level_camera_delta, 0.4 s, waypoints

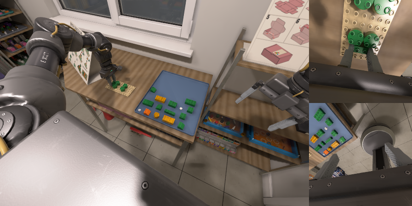R 325 334 219, -21 98 7, 64 19 -75, 110. L -291 593 641, 0 100 0, -44 0 -90, 30. Camera 620, 0 79 61, 100 0 0

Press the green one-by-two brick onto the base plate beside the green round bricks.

R500500501500500500500 L500509500500500500470
